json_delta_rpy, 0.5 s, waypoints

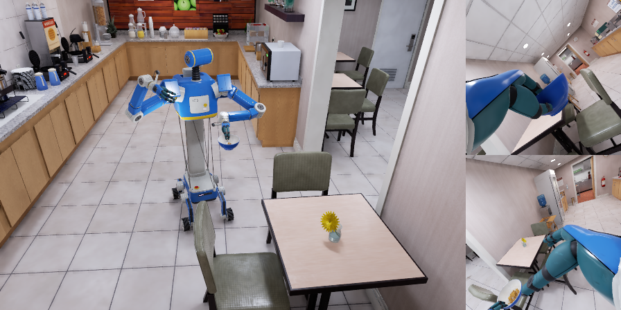R 526 -261 1342, 22 86 -47, 97 -25 1, 96, tips 15 -12 123, 21 106 124, 4 106 125. L 543 81 1010, 69 -10 -72, -71 11 -69, 0, tips 16 -38 124, 21 -53 125, 4 -53 125. Base. Camera 2455 -567 2000, -82 30 -49, 34 94 1

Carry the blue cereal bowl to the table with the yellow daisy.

{"right": {"position": {"x": -0.5, "y": 0.4, "z": 0.3}, "rotation": {"roll": -0.1, "pitch": 0.0, "yaw": 0.0}}, "left": {"position": {"x": -0.3, "y": 0.5, "z": 1.1}, "rotation": {"roll": -0.1, "pitch": -0.4, "yaw": 0.0}, "thumb": {"thumb_x": 1.9, "thumb_y": -18.8, "thumb_z": -7.8}, "index": {"index_x": -0.1, "index_y": 8.1, "index_z": -2.9}, "middle": {"middle_x": 0.5, "middle_y": 6.9, "middle_z": -3.8}}, "base": {"forward": 154.0, "left": -30.2, "turn_left": 0.3}}
